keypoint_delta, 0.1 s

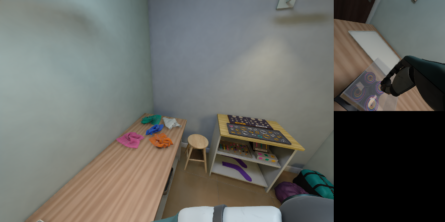R -245 575 73, 0 100 1, -99 0 15, 11, tips 15 28 125, 15 64 125, 7 45 62. Base. Camera 1530, 0 44 90, 100 0 0

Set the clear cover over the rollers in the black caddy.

R500503501488500500511500497t501514497i502488496m500500500 B500500500
